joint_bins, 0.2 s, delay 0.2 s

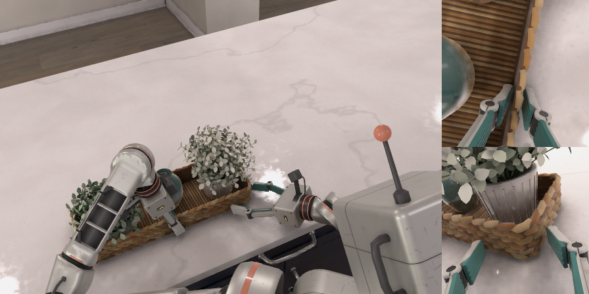R joints 100 -12 -83 88 -148 42 27, 503 394 28, 21 92 -34, 98 -22 0, 87. L joints -47 68 102 125 160 -135 24, 360 540 26, 20 -18 -96, -71 -71 -1, 20. Torso joints 139. Camera -266 152 943, 69 28 -67, 34 -94 -4

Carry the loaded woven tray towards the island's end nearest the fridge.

128 128 128 128 128 128 128 177 127 128 128 128 128 128 129 33 128
